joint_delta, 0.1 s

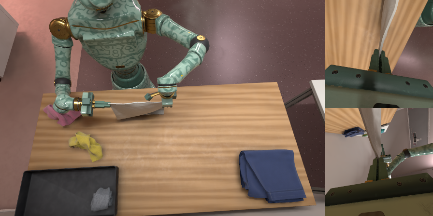R joints 47 19 -20 103 -108 85 114, 509 -26 265, 6 99 -16, -100 6 4, 2. L joints 112 46 -88 90 148 -130 1, 521 264 259, -7 0 -100, -100 3 7, 4. Torso joints 279. Base. Camera 882 211 1108, -36 3 -93, 10 99 0

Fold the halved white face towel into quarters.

R484501515559497494557499 L544518478537556480537503 B500500500
